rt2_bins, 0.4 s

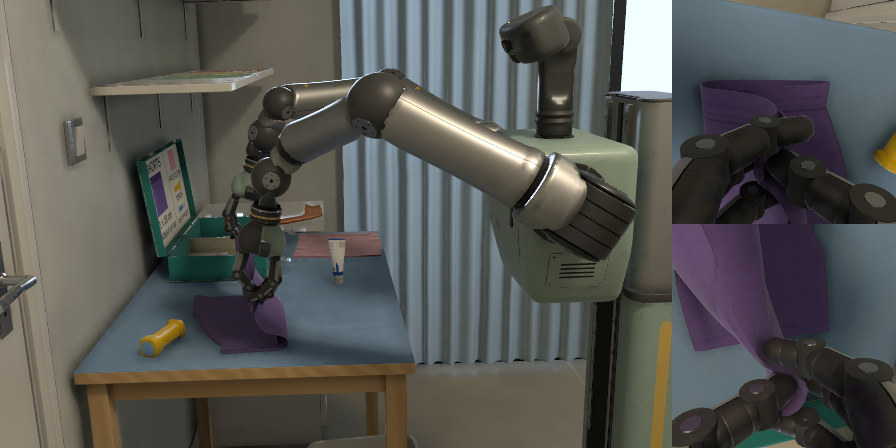R 664 -328 950, 30 0 -95, 95 10 30, 0, tips 0 -1 140, 23 -3 142, 0 14 148, -23 -8 139. L 608 -69 893, 19 1 -98, 98 8 19, 0, tips 0 -1 139, 23 8 139, 0 -15 149, -23 1 143. Base. Camera 440 1238 1352, 0 -97 -24, -100 0 -3

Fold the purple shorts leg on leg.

0 110 127 139 130 121 126 255 128 128 128 128 128 128 128 128 128 128 128 128 117 127 133 128 132 124 255 128 128 128 128 128 128 128 128 128 128 128 128 128 128 128
